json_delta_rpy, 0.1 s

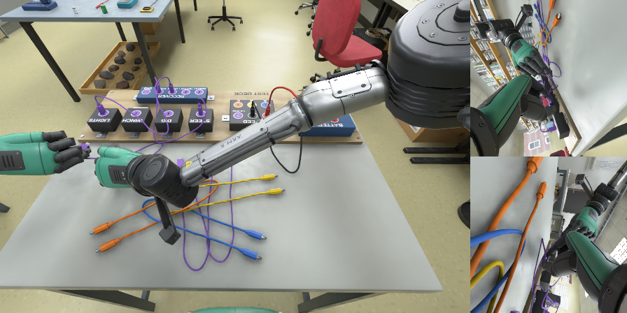R 449 231 30, 80 20 -56, -21 98 6, 0, tips 15 36 125, 16 54 126, 7 45 63, -10 43 56, -22 42 51. L 462 336 56, 82 -15 -55, 17 99 -3, 3, tips 16 -34 125, 16 -59 126, 6 -45 63, -10 -43 56, -22 -42 51. Base. Head 0 40. Camera 163 0 399, 64 0 -77, 0 -100 0

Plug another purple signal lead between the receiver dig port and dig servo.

{"right": {"position": {"x": -3.7, "y": -3.8, "z": -0.8}}, "left": {"grip": 0.00}}
